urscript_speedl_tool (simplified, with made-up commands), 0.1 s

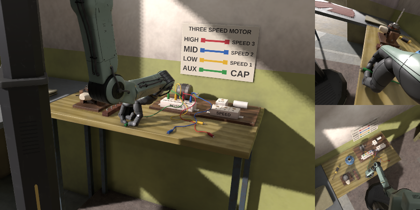R -122 534 1246, -21 94 -27, -78 0 63, 0, tips 23 42 127, 25 66 130, 8 52 85, -14 49 75. Base. Camera 1330, 1 33 94, 100 -2 0

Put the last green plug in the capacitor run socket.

speedl(in_tool([0.028, 0.001, -0.077, 0.00, 0.00, 0.00]), a=5)
rq_move(255)
set_thumb([0.000, 0.000, 0.000])
set_index([0.000, 0.000, 0.000])
set_middle([0.000, 0.000, -0.009])
set_ring([0.000, 0.000, -0.017])
set_base([0.000, 0.000, 0.00])
